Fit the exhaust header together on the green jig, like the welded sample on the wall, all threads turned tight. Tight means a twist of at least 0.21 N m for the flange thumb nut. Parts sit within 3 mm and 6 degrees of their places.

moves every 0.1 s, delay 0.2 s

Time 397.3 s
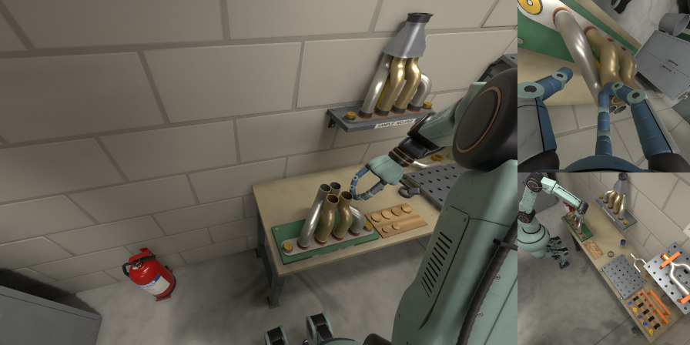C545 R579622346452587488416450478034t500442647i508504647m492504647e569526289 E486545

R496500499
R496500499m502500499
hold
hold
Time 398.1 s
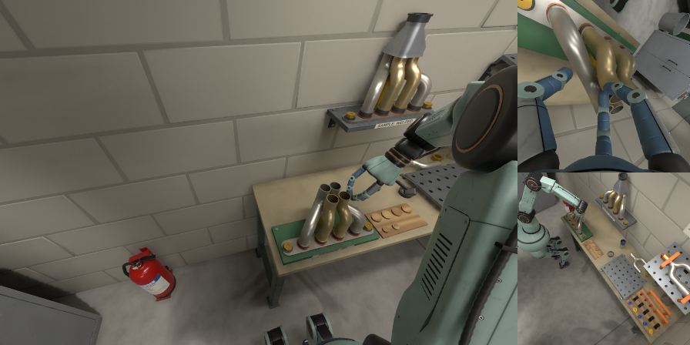C545 R578622345452587488416450478034t500442647i508504647m493504647e568525289 E486545

R504499501m500500499
hold
R500500500i499500499
hold
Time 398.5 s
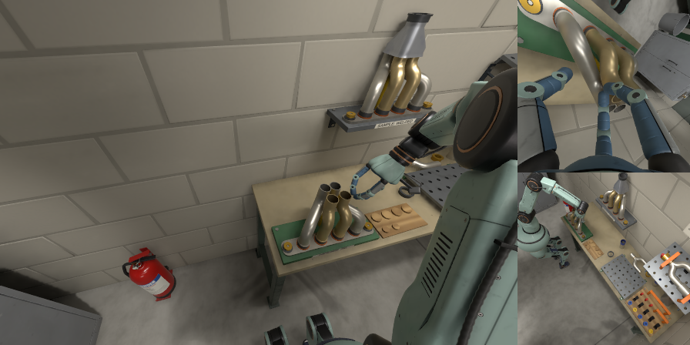C545 R580622346452587488416450478034t500442647i508504647m493504647e569526289 E486545

Rm500500501
hold
Rm501500500
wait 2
R496501499
R492503498
R492502498
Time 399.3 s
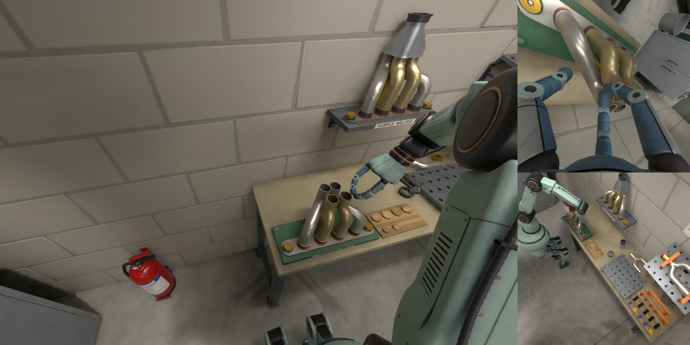C545 R580622346452587488416450478034t500442647i507504647m493504647e569526289 E486545

R494501499
R495500499
R495500499
hold
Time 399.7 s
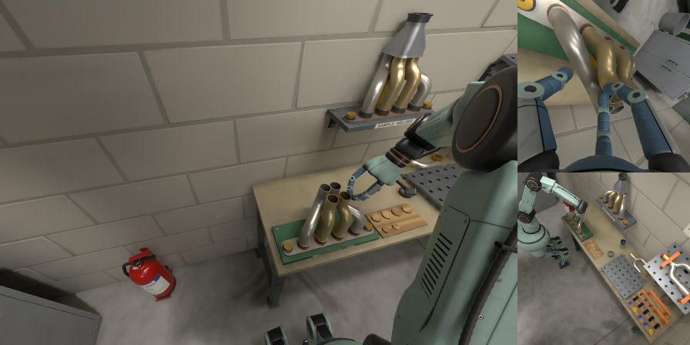C545 R577623345452587488416450478034t500442647i507504647m493504647e567525288 E486545

Ri499502501
R503499500i499503501
R507498501i498505501
R509497502i499502500
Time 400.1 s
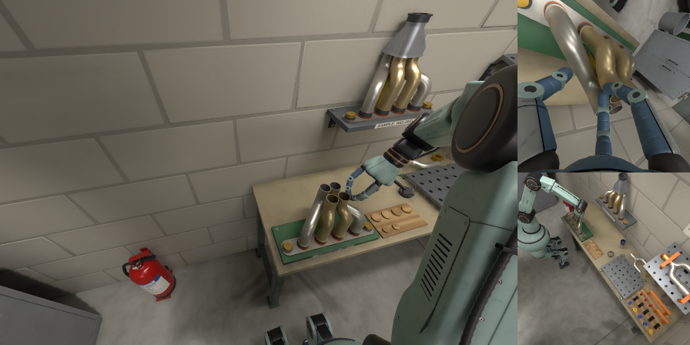C545 R576622345452587488416450478034t500442647i507503647m493504646e567525288 E486545

R508497503i500500499
R505498502i500498499
hold
hold
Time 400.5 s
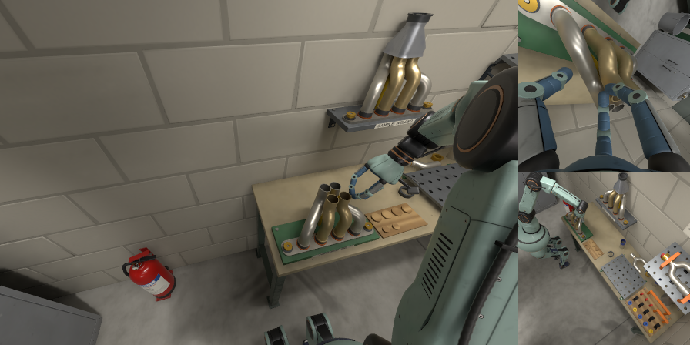C545 R579621346452587488416450478035t500442647i507506647m493504647e569526289 E486545

hold
hold
R504497501
R508494500
R513492494
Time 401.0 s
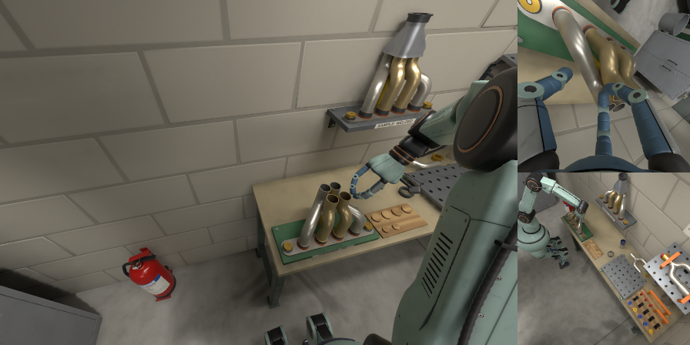C545 R580621346452587488416450478034t500442647i508505647m493504647e569526289 E486545

R515492485
R514495471
R513499458
R512501451
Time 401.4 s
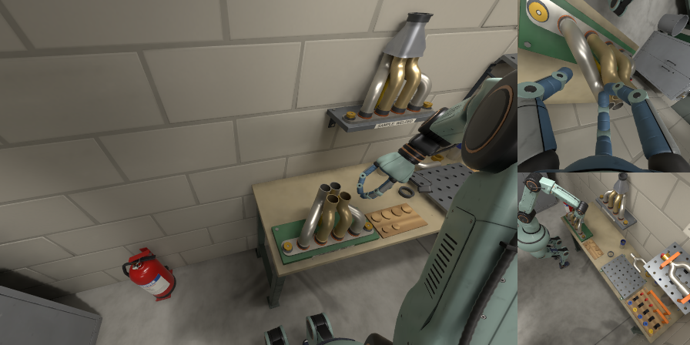C545 R585618341452587488416450478034t500442647i508505647m493504647e570523285 E486545

R511501450
R510502453
R509502457
R506501468
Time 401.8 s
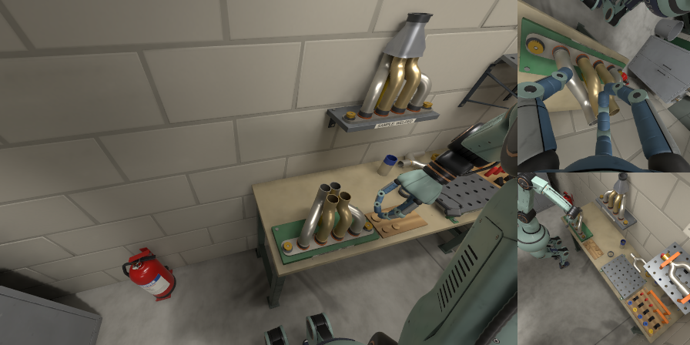C545 R590618320451587489416450478034t500442647i508505647m493504647e567518275 E486545

R504501479
R502501490
hold
hold
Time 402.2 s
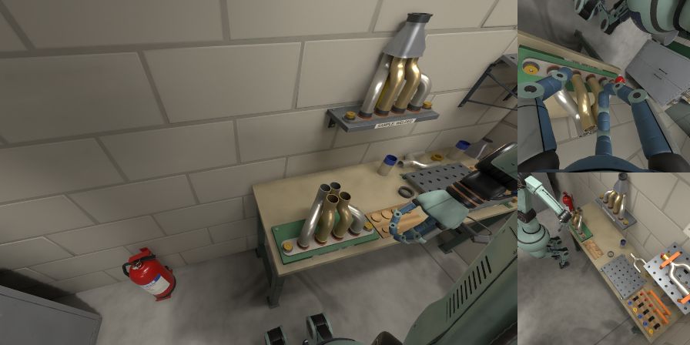C545 R593619308451587488416450478034t500442647i508505647m493504647e566516271 E486545

hold
B500499500
B500497500
B501494500
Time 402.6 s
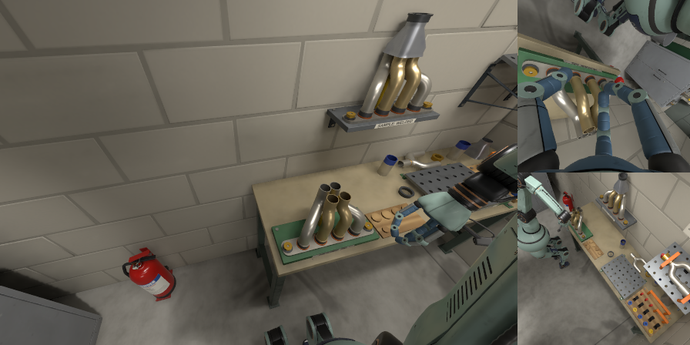C545 R593619308452587488416450478034t500442647i508505647m493504647e566516271 E486545

B501492500
B501490500
B502488500
B502485500
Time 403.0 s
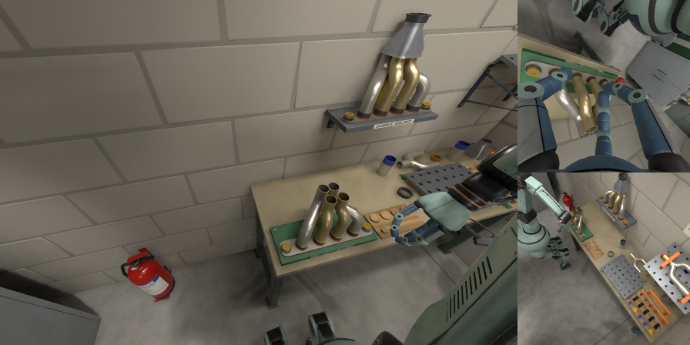C545 R593619308452587488416450478034t500442647i508505647m493504647e567516271 E486545

B502483500
B503481500
B503479500
B503477500
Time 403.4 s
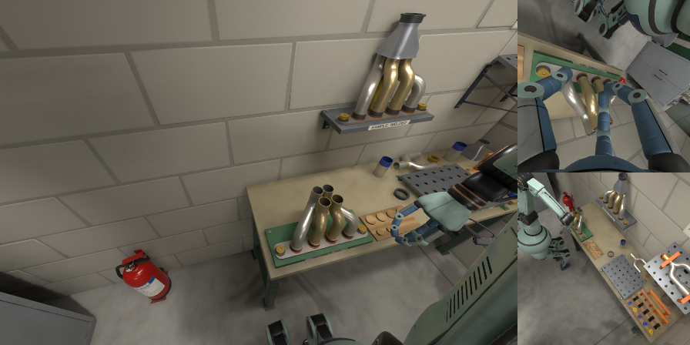C545 R593619308452587488416450478034t500442647i508505647m493504647e567516272 E486545

B503475500
B503473500
B504472500
B504471501
